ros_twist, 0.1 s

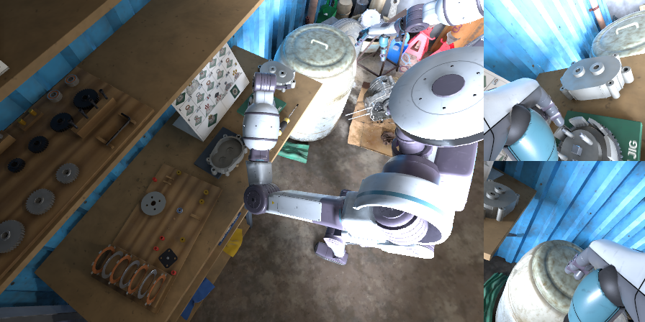R 299 -653 151, 0 0 -100, 94 -35 0, 119, tips 21 -14 152, 30 130 154, 6 130 155. L 678 -229 101, 3 1 -100, -57 82 -1, 43, tips 21 -14 153, 21 -102 155, 9 -54 93. Base. Camera 327 560 1185, 23 -37 -90, -89 -45 -5

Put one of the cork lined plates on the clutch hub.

right_twist: {linear: {x: 0.000, y: 0.000, z: 0.000}, angular: {x: 0.00, y: 0.00, z: 0.00}}
right_gripper: {position: 0.119}
right_thumb: {thumb_x: 0.000, thumb_y: 0.000, thumb_z: 0.000}
right_index: {index_x: 0.000, index_y: 0.000, index_z: 0.000}
right_middle: {middle_x: 0.000, middle_y: 0.000, middle_z: 0.000}
left_twist: {linear: {x: 0.000, y: 0.000, z: 0.000}, angular: {x: 0.00, y: 0.00, z: 0.00}}
left_gripper: {position: 0.076}
left_thumb: {thumb_x: 0.005, thumb_y: 0.076, thumb_z: -0.004}
left_index: {index_x: 0.027, index_y: -0.089, index_z: -0.008}
left_middle: {middle_x: -0.001, middle_y: -0.248, middle_z: 0.231}
cmd_vel: {linear: {x: 0.000, y: 0.000}, angular: {z: 0.00}}
